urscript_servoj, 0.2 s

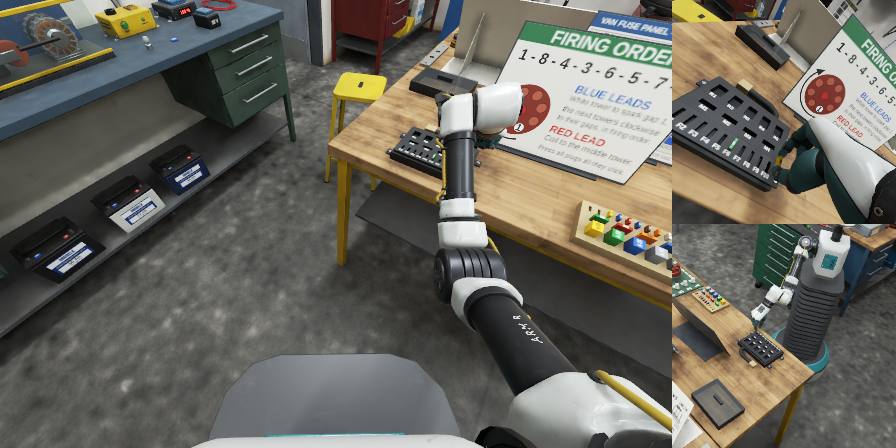R joints 50 8 76 -14 -88 28, 645 -351 82, 3 -2 -100, 81 -58 3, 6, tips 16 32 124, 16 61 125, 6 45 63, -10 43 56, -22 42 51. Torso joints 301. Base. Camera 103 -4 531, 59 -1 -81, -1 -100 0
servoj([0.8699, 0.1341, 1.3267, -0.2439, -1.5336, 0.4843])
rq_move(240)
set_thumb([0.016, 0.032, 0.124])
set_index([0.016, 0.061, 0.125])
set_middle([0.006, 0.045, 0.063])
set_ring([-0.010, 0.043, 0.056])
set_little([-0.022, 0.042, 0.051])
set_torso([0.301])
set_base([0.000, 0.000, 0.0000])

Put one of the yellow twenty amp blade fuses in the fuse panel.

servoj([0.8464, 0.1337, 1.3164, -0.2444, -1.5014, 0.4961])
rq_move(255)
set_thumb([0.017, 0.055, 0.115])
set_index([0.020, 0.038, 0.116])
set_ring([-0.010, 0.043, 0.055])
set_base([0.000, 0.000, -0.0001])
